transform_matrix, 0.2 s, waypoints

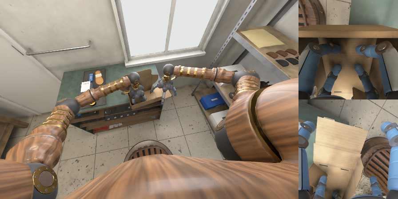R 584 -261 45, 0 1 -100, -92 39 0, 195, tips 0 -110 179, 109 0 179, 0 110 179, -109 0 179. L 587 -21 21, 0 -1 -100, 61 79 -1, 58, tips 0 39 179, 38 0 179, 0 -39 179, -38 0 179. Base. Camera 99 -17 841, 49 -11 -87, -22 -98 0
right matrix: -0.388 -0.922 0.001 0.584 -0.922 0.388 0.005 -0.261 -0.005 0.001 -1.000 0.045; gripper: 0.195; thumb: 0.000 -0.110 0.179; index: 0.109 0.000 0.179; middle: 0.000 0.110 0.179; ring: -0.109 0.000 0.179
left matrix: -0.793 0.609 -0.002 0.587 0.609 0.793 -0.006 -0.021 -0.002 -0.006 -1.000 0.021; gripper: 0.058; thumb: 0.000 0.039 0.179; index: 0.038 0.000 0.179; middle: 0.000 -0.039 0.179; ring: -0.038 0.000 0.179
base: 0.000 0.000 0.000

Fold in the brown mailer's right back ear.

right matrix: -0.382 -0.924 0.001 0.597 -0.924 0.382 0.007 -0.240 -0.007 0.002 -1.000 0.046; thumb: 0.000 -0.111 0.179; middle: 0.000 0.109 0.179
left matrix: -0.794 0.608 -0.007 0.587 0.608 0.794 -0.009 -0.020 0.000 -0.011 -1.000 0.012; gripper: 0.069; thumb: 0.000 0.046 0.182; index: 0.042 0.000 0.180; middle: 0.000 -0.041 0.180; ring: -0.041 -0.001 0.180
base: 0.000 0.000 -0.001
